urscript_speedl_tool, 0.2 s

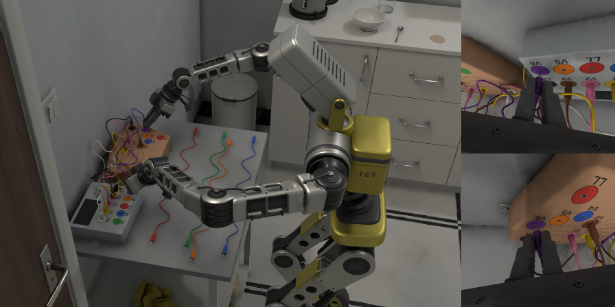R -281 1356 1739, -61 76 -20, 32 1 -95, 11. L -295 1354 1415, -49 76 44, -67 0 -74, 10. Base. Camera 1436, 1 65 76, 100 -1 0

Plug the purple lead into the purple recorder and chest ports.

speedl(in_tool([0.011, 0.000, 0.012, 0.00, 0.00, 0.00]), a=5) # right
rq_move(255) # right
speedl(in_tool([0.014, -0.002, 0.014, 0.00, 0.00, 0.00]), a=5) # left
rq_move(255) # left
set_base([0.000, 0.000, 0.00])
